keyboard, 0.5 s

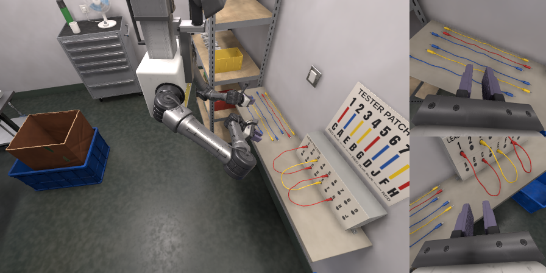R 274 831 672, 85 47 -26, -29 0 -96, 21. L 280 831 984, 79 47 40, 46 0 -89, 21. Base. Camera 1004, -2 77 64, 100 3 0

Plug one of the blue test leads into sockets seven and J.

B -54 -17 13.0
